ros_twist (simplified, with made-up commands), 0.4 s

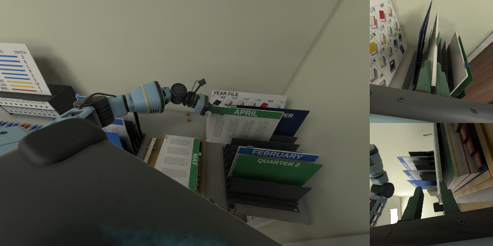R 277 104 93, 30 95 -4, 6 -6 -100, 30. L 573 125 300, 31 -89 -33, -91 -38 18, 5. Base. Head 30 45. Camera 103 41 680, 61 35 -71, 50 -87 0

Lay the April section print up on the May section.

right_twist: {linear: {x: 0.057, y: -0.017, z: 0.113}, angular: {x: -0.25, y: -0.71, z: 0.01}}
right_gripper: {position: 0.030}
left_twist: {linear: {x: -0.101, y: 0.248, z: 0.003}, angular: {x: 0.00, y: 0.00, z: 0.00}}
left_gripper: {position: 0.000}
cmd_vel: {linear: {x: 0.000, y: 0.000}, angular: {z: 0.000}}
head: {pan: 0.00, tilt: 0.00}
